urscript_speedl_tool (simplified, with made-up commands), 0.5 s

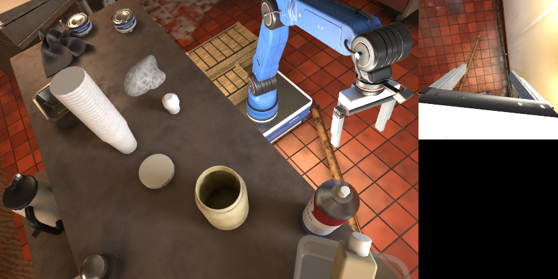R 318 719 384, 7 97 -24, -95 -1 -30, 128. Camera 1791, -14 86 49, 99 16 0

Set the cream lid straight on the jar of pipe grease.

speedl(in_tool([-0.002, 0.124, -0.207, -0.14, 0.37, 0.40]), a=5)
rq_move(0)
